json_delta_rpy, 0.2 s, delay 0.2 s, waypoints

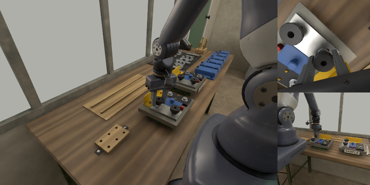R 360 -90 86, 0 0 -100, 52 85 0, 37. Base. Camera 157 352 438, 48 -69 -54, -81 -58 2

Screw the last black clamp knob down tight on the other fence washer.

{"arm": {"position": {"x": 0.3, "y": 0.0, "z": -6.1}, "rotation": {"roll": -0.2, "pitch": 0.0, "yaw": -0.3}, "grip": 0.00}, "base": {"forward": 0.1, "left": 0.0, "turn_left": 0.0}}
